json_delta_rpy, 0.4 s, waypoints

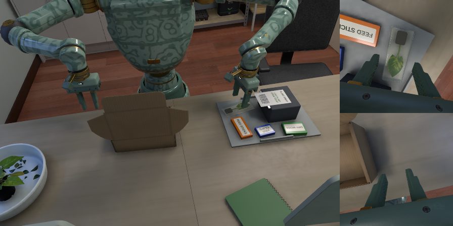R 481 -212 887, 17 1 -99, 8 -100 0, 34. L 414 352 822, 2 -9 -100, -95 -30 1, 61. Base. Camera 1153 146 1510, -70 -7 -71, -1 100 -8

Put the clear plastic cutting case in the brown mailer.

{"right": {"position": {"x": 0.0, "y": -0.1, "z": -0.3}}, "left": {"position": {"x": -2.4, "y": 1.3, "z": -54.1}, "rotation": {"roll": -0.4, "pitch": -0.1, "yaw": 0.8}}}
